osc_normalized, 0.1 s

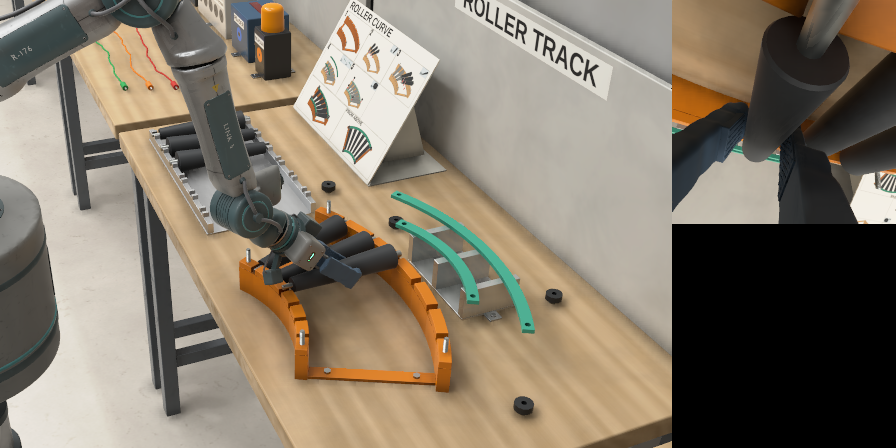R 561 -343 914, 74 -10 -67, 15 99 1, 35. Base. Camera -338 -1369 1838, 56 64 -52, 77 -64 3

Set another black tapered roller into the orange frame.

[0.000, 0.000, -0.023, 0.000, 0.000, 0.000, 0.54, 0.000, 0.000, 0.000]
